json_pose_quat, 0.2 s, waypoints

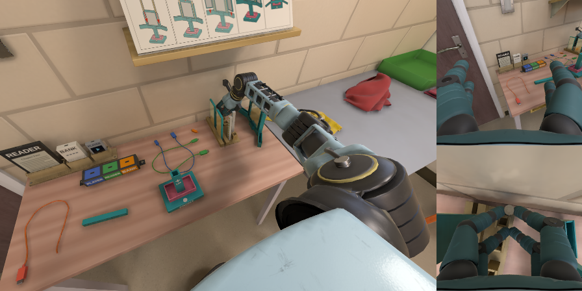R 620 -501 48, 48 2 -88, -8 -99 -7, 9, tips 19 -13 130, 19 13 131, -19 6 130, -19 -6 130. L 337 424 295, 84 -54 -7, -54 -83 -16, 112, tips 19 66 131, 19 -66 131, -19 -66 131, -19 66 131. Base. Head -39 50. Camera 113 -49 593, 50 -41 -76, -63 -78 0
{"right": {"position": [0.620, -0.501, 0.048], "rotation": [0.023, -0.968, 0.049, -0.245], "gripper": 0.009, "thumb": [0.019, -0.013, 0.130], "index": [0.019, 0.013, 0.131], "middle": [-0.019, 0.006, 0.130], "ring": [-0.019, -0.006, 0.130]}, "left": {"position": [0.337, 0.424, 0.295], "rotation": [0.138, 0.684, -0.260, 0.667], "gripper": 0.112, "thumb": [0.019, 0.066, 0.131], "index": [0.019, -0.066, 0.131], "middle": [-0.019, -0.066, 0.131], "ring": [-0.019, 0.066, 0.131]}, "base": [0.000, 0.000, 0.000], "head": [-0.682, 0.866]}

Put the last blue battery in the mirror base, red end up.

{"right": {"position": [0.620, -0.501, 0.065], "rotation": [0.024, -0.967, 0.050, -0.248], "gripper": 0.000, "thumb": [0.019, -0.008, 0.129], "index": [0.019, 0.006, 0.128], "middle": [-0.019, 0.003, 0.128], "ring": [-0.019, -0.001, 0.127]}, "left": {"position": [0.336, 0.424, 0.295]}, "head": [-0.674, 0.867]}
